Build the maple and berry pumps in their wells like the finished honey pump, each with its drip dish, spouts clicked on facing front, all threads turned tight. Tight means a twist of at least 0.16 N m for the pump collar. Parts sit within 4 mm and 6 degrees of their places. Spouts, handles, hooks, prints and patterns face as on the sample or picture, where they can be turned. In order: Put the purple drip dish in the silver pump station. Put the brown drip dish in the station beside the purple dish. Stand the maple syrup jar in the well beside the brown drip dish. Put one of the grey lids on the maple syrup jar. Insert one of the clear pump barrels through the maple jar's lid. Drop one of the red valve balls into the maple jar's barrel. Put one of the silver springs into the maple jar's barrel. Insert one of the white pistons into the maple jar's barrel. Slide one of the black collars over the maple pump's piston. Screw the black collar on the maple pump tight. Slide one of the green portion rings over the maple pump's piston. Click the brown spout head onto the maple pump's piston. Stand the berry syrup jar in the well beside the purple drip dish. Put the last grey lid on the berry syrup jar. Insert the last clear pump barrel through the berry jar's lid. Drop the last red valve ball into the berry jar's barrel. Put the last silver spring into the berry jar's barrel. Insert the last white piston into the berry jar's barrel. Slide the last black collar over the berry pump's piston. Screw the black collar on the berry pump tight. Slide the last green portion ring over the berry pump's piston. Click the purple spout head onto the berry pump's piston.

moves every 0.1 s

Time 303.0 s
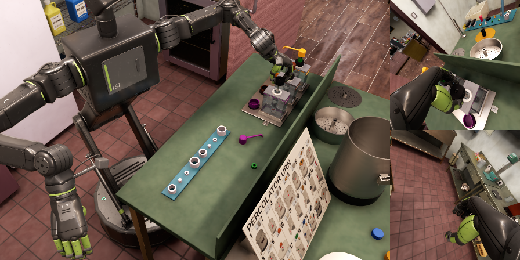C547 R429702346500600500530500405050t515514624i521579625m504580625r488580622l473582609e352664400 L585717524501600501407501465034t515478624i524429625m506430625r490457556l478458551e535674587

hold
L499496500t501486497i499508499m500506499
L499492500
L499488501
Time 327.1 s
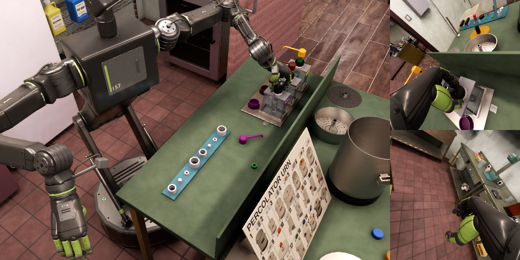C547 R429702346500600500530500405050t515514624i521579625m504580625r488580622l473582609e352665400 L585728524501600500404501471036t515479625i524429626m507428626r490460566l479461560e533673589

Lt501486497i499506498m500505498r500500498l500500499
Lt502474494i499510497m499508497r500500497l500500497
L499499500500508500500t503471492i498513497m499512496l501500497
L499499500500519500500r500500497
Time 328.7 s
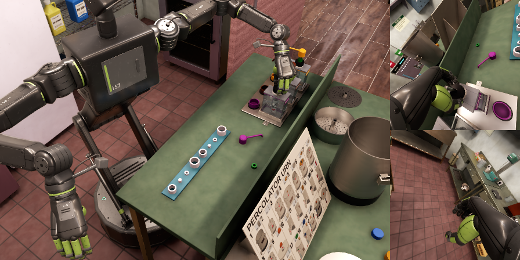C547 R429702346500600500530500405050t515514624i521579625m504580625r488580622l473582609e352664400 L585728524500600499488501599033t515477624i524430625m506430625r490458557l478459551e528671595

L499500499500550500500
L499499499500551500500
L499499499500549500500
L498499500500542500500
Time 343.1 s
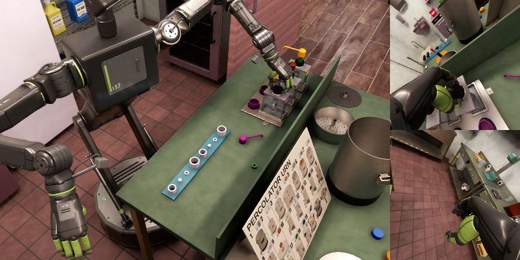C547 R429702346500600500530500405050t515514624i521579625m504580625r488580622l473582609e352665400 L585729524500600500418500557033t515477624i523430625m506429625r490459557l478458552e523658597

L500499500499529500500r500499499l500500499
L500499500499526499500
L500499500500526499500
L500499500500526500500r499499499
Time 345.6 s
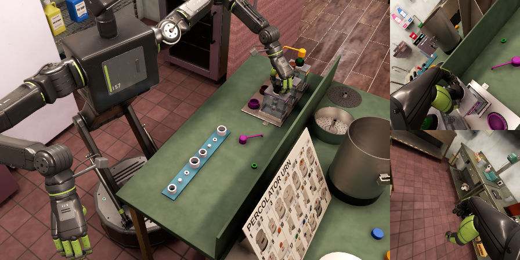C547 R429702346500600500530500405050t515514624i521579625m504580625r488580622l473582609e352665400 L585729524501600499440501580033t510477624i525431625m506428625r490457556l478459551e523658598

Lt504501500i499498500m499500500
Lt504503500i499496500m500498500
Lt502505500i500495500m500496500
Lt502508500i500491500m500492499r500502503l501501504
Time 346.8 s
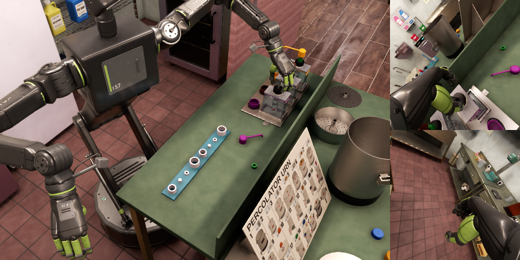C547 R429702346500600500530500405050t515514624i521579625m504580625r488580622l473582609e352665400 L583720517501600499440501580045t515483624i524424625m506423626r490459565l478461559e523658597

L480499457500506500500t500499500i499500500m500501500
L479508453500506500500t500494500i499502500m500502499r500500499
L480511453499506500500t500498500i500501500m500501500r500501500
L479512454499506500500t500494499i500504499m500504499r500500499l500500499
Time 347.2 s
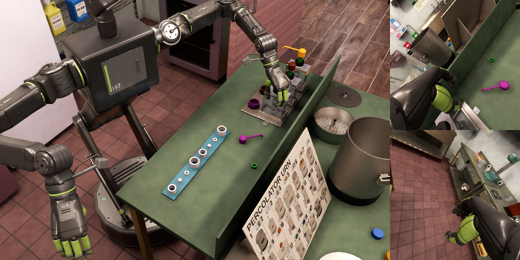C547 R429702346500600500530500405050t515514624i521579625m504580625r488580622l473582609e352665400 L575723500501600499447501585039t515479624i523426625m506426625r490460566l479461559e532669590

L478512454500507500500t500501500i501500500m501500500r500500501l501500500
L479512453500507500500m501500500
L479512454500506500500i500499501l500500501
L479512454500506499500
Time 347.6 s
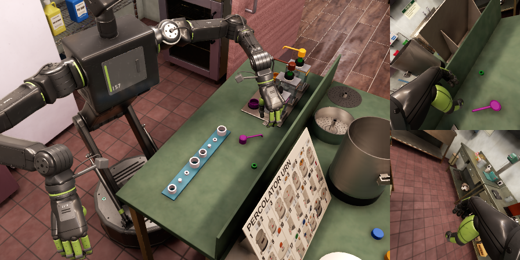C547 R429702346500600500530500405050t515514624i521579625m504580625r488580622l473582609e352665400 L565730476501600499456501590039t515480624i524426626m507426625r490460566l479461560e541687576

L479513455499506499500e510529460
L480516456499506500500
L481520459500506500500
L483528465500505500500
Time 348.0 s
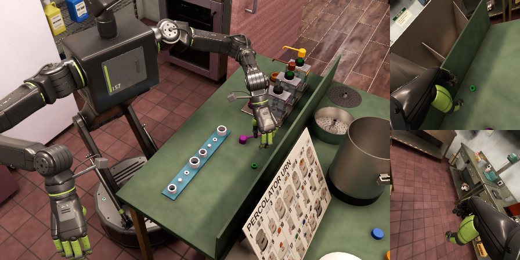C547 R429702346500600500530500405050t515514624i521579625m504580625r488580622l473582609e352665400 L557738457501600499465501594039t515480624i524426626m507426625r490460567l478461560e544700558

L487533473499504500500
L493533485
L497528495
L499520500500500499500
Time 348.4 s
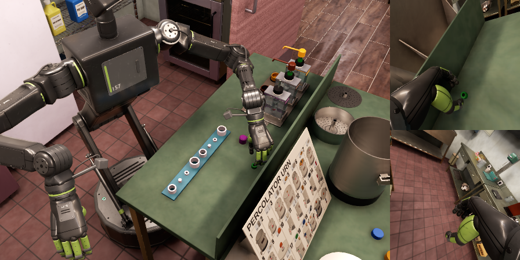C547 R429702346500600500530500405050t515514624i521579625m504580625r488580622l473582609e351665400 L555752451500600499467501594039t515480624i524426626m507426625r490460567l478461560e542708551

L500511501
L499505501
hold
hold
L500498501
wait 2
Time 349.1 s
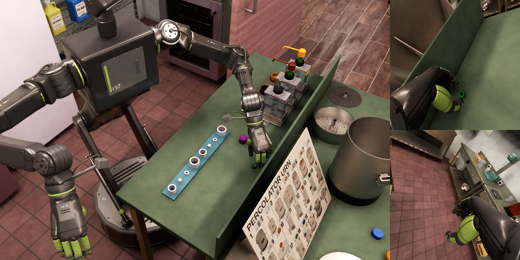C547 R429702346500600500530500405050t515514624i521579625m504580625r488580622l473582609e351665400 L555754451501600499467501594039t515480624i524426626m507426625r490460567l478461560e541709551

hold
L501498501
hold
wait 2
L500505501t500499500i500502499m499501500r500500499
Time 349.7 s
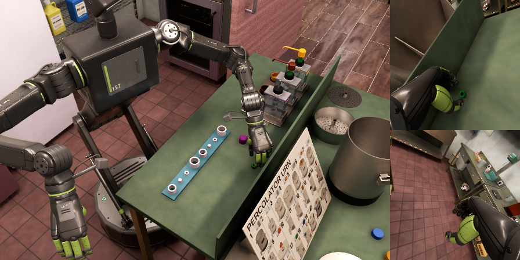C547 R429702346500600500530500405050t515514624i521579625m504580625r488580622l473582609e351665400 L555754451501600499467501594039t515480624i524426626m507426625r490460567l478461560e542709551

L501511501t500494499i500504499m499503499r500500498l501500498
L501515501t500499500i500501500m499500500r500500499l501500500
L501515501499499500500t500496500i500502500m500502500r500500499l501500499
L500513501t500499501m500502501r500500501l500500501
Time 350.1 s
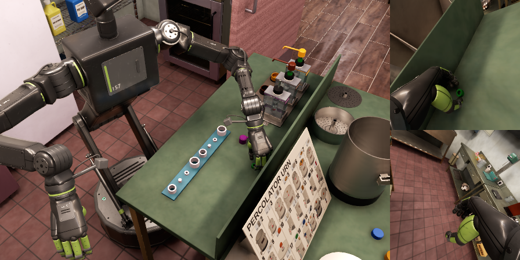C547 R429702346500600500530500405050t515514624i521579625m504580625r488580622l473582609e352665400 L556760451501600499466502594034t515477624i524429625m506428625r490460565l479461559e540711551

L500509501500500500500t500498500m500501500
L500504500t500500501m500502500
L499501500t500497499i500501500l500500499
Lt500501500i500499500m501500500l501500500
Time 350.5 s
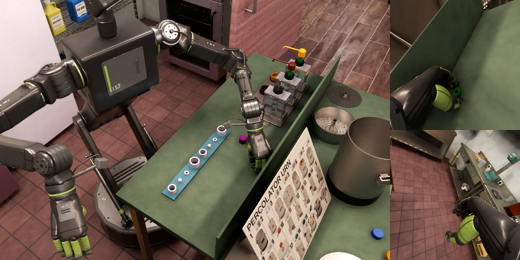C547 R429702346500600500530500405050t515514624i521579625m504580625r488580622l473582609e352665400 L556763451501600499466501594029t515474624i524430625m506430625r490460566l479461559e540712551

Lt500495500i500504500m500504500
Lt500497500m500504500
Lt500496500m500505500
L500499501t500496500i500504500m500504500
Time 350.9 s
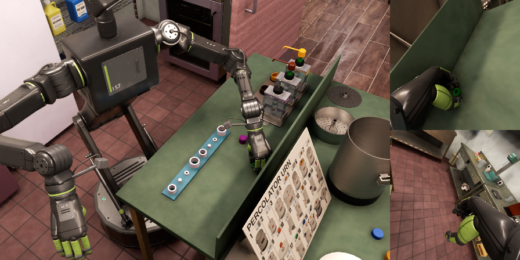C547 R429702346500600500530500405050t515514624i521579625m504580625r488580622l473582609e351665400 L556763451501600499466501594023t515471624i524434625m506434625r490460566l479461560e540712551

Li500504500m500504500
Lt500497500m500505500
Lt500496500i500504500m500505500
Lt500501500i500504500m500499500
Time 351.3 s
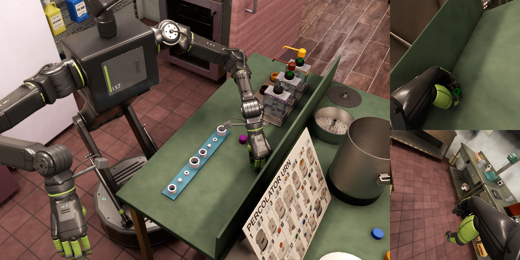C547 R429702346500600500530500405050t515514624i521579625m504580625r488580622l473582609e351665400 L556763451501600499466502594016t515469625i524439625m506438626r490460566l479461560e540712551

Lm500499500
hold
Lt500493499i499500500m500504499r500500499l500500499
Lt500491498r500500497l500500498
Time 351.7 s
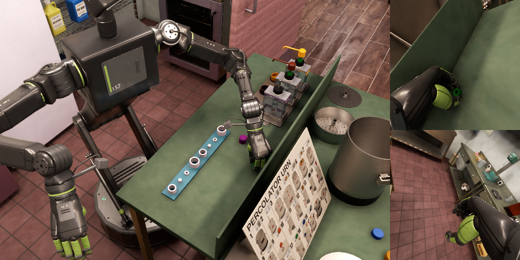C547 R429702346500600500530500405050t515514624i521579625m504580625r488580622l473582609e352665400 L556763451501600499466502594015t515469624i523440625m506438625r490460566l479461559e540712551

Lt500493499l500500497
Li500502499r500500497
Lt500494499i500503499m500504499r500500497l501500497
Lt501493498m500505498r500500497
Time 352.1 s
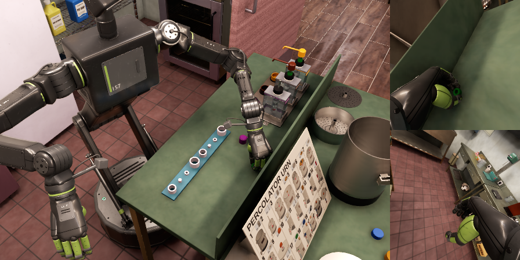C547 R429702346500600500530500405050t515514624i521579625m504580625r488580622l473582609e352665400 L556763451501600499466502594014t515468625i523440625m506438626r490460562l479461556e540712551

Li500503499r500500497l501499498
Lr500499497l500499498
Lt500492498
Lr500499498l500499498
Lr500499498
hold
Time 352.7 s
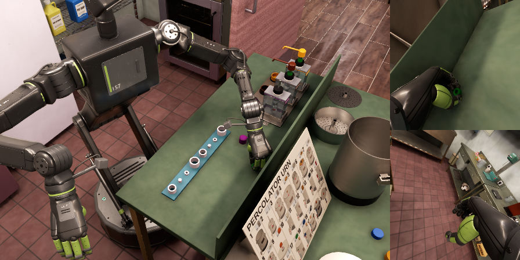C547 R429702346500600500530500405050t515514624i521579625m504580625r488580622l473582609e352665400 L556763451501600499466501594014t516468624i524440625m507439625r490459558l479459552e540712551

Li499503499l500499499
Lr499499499
Lt500491497
L500497501m499505498
L500491501r500499499l500500499
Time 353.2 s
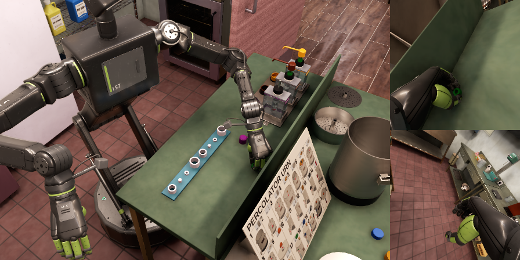C547 R429702346500600500530500405050t515514624i521579625m504580625r488580622l473582609e352665400 L556762451501600499466501594014t516468624i523440625m506438625r490458557l478458551e540712551

L501481504i500504499
L503470510m500506498
L508464520t500491498
L512463530500501500500i499504499
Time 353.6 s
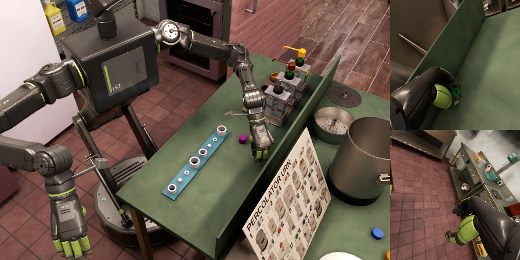C547 R429702346500600500530500405050t515514624i521579625m504580625r488580622l473582609e351665400 L557751455501600499466502594013t515467624i524440625m506439625r490457556l478459551e542707555

L515467537
L517471540500501501500
L517473542500502501500
L517474542
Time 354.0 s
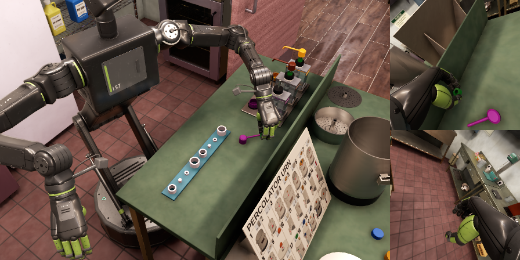C547 R429702346500600500530500405050t515514624i521579625m504580625r488580622l473582609e351665400 L564738472501600499469502595013t515468624i524440625m506439625r490457556l478459551e542694571

L517474542500501500500
L517475543500501500500
L517475543500502500500
L517474543
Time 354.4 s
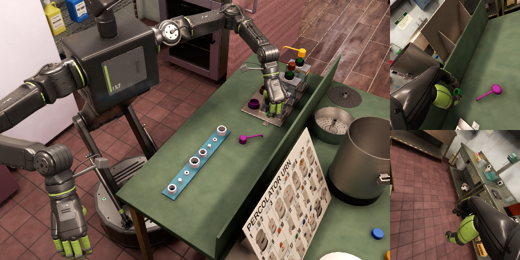C547 R429702346500600500530500405050t515514624i521579625m504580625r488580622l473582609e352665400 L571729489501600498470502595013t515468624i524440625m506439625r490457556l478459551e536677585

L517474542500501501500
L517475542500501501500
L516475542500501500500e484479516
L515475541501502500500e485485514
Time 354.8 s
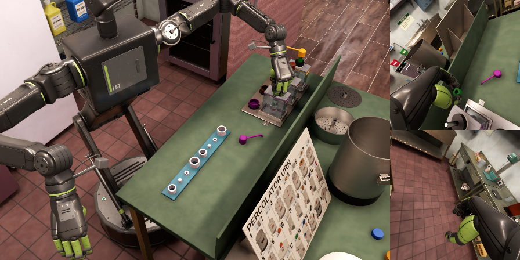C547 R429702346500600500530500405050t515514624i521579625m504580625r488580622l473582609e352664400 L579717509501600498472502596013t515468624i524440625m506439625r490457556l478459551e529664593

L514478536e488488510
L511483529
L508487521500501500500
L504492513
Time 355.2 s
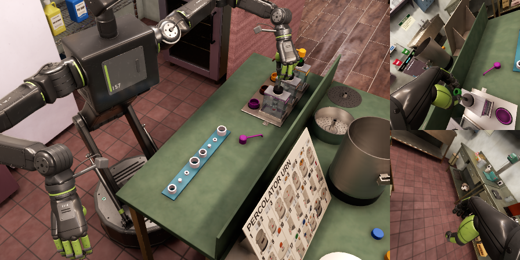C547 R429702346500600500530500405050t515514624i521579625m504580625r488580622l473582609e352664400 L584709522501600498474502597013t515468624i524440625m506439625r490457556l478459551e525660596

L502495507
hold
L499498501
hold
hold
